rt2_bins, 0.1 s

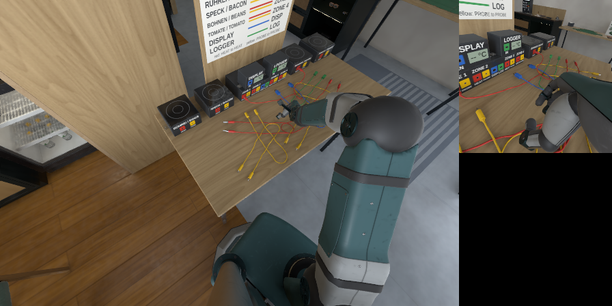R 584 410 921, -1 52 -85, 100 0 -1, 16, tips 17 25 106, 17 69 108, 6 43 74. Base. Head 42 62. Camera -12 216 1579, 35 31 -88, 67 -75 0

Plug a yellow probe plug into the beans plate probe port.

0 135 146 125 128 128 132 211 128 128 128 128 128 128 128 128 128 128 128 128 128 128
